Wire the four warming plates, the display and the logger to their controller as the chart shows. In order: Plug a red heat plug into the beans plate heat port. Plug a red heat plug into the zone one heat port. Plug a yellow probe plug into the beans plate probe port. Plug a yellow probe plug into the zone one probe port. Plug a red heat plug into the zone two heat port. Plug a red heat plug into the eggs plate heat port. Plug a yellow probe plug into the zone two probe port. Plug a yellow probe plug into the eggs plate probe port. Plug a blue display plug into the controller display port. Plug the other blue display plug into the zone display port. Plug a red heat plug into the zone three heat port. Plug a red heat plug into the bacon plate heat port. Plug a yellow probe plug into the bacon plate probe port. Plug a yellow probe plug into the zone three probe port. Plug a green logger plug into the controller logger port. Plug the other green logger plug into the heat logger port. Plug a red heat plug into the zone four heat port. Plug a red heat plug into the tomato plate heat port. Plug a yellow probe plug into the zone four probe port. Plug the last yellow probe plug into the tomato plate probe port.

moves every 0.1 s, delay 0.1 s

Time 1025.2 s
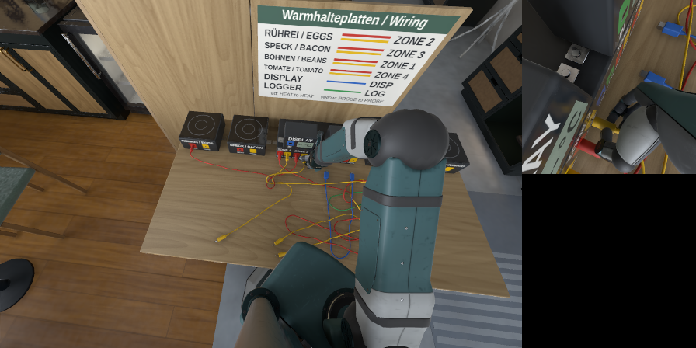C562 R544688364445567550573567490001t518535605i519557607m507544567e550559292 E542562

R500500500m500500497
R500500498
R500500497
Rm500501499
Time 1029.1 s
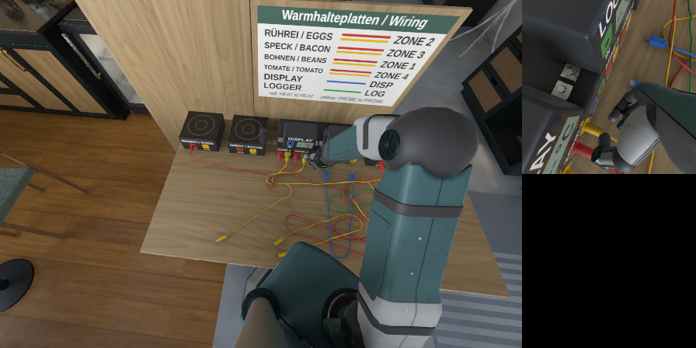C562 R548678359446567551573567488013t517527606i517567607m506544575e552551284 E542562

R518470478502489494500
R530474479503480489500
R538479479504475485500
R540484480503474484500
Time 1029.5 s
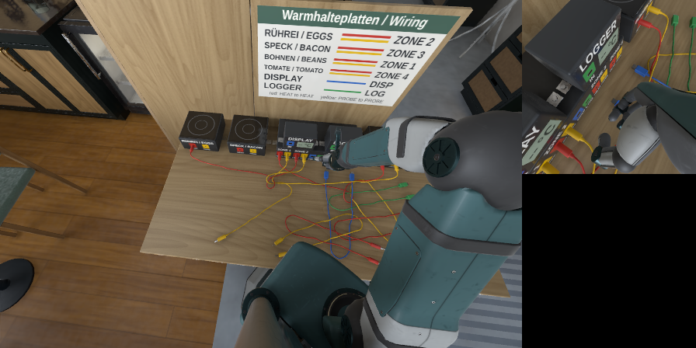C562 R558668350445572542581558507013t517527606i517567607m506544575e555543274 E542562

R540489480502474482500
R540495480502474481500
R540498480500475481500
R540498480499476480500
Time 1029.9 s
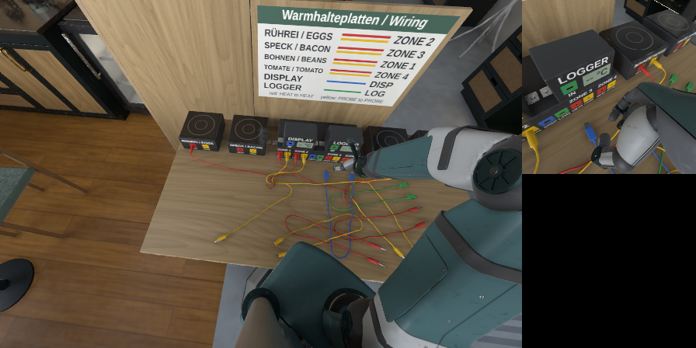C562 R575664341454585524584534542013t517527606i517567607m506544575e561538266 E542562

R539499480499476480500
R538499480498476479500
R537499481496476479500
R536500481495477479500
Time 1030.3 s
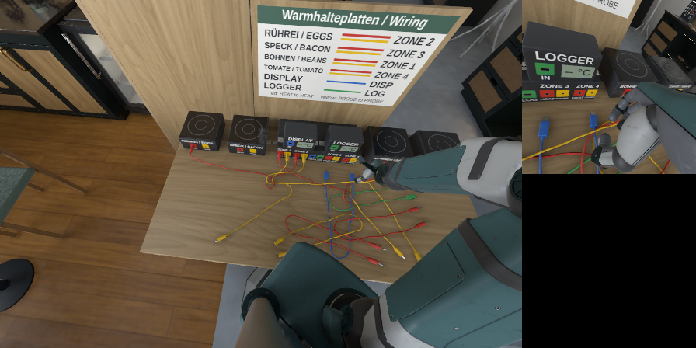C562 R592664332476597509570511570013t517527606i517567607m506544575e566537261 E542562

R537500480494477478500
R536500480494478478500
R533500481493479479500
R530501482493481480500
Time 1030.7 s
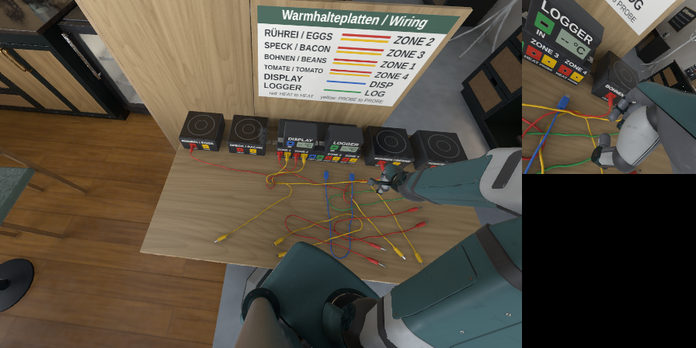C562 R609664323508600497544499590013t517527606i517567607m506544575e570536258 E542562

R525501486494485484500
R518500490495490489500
R509500494497495495500
hold
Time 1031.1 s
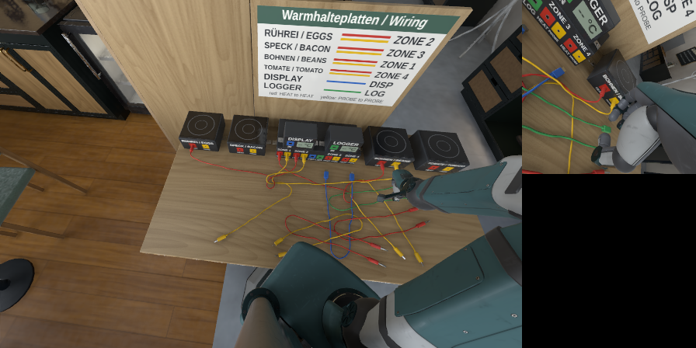C562 R619664318530595492524500597013t517527606i517567607m506544575e573537257 E542562

R501500499
hold
hold
B494500501
B482500502
